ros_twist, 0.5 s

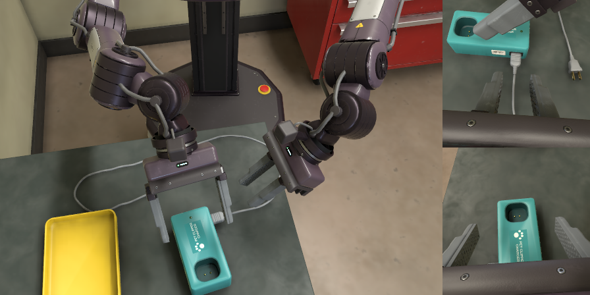R 779 -27 106, 67 21 -72, 30 -95 0, 94. L 708 65 86, 21 -67 -71, -95 -30 0, 33. Camera 1090 9 786, -56 1 -83, 1 100 0

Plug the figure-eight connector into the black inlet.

right_twist: {linear: {x: -0.006, y: -0.003, z: 0.008}, angular: {x: 0.00, y: 0.00, z: 0.00}}
right_gripper: {position: 0.094}
left_twist: {linear: {x: 0.000, y: 0.000, z: 0.000}, angular: {x: 0.00, y: 0.00, z: 0.00}}
left_gripper: {position: 0.033}
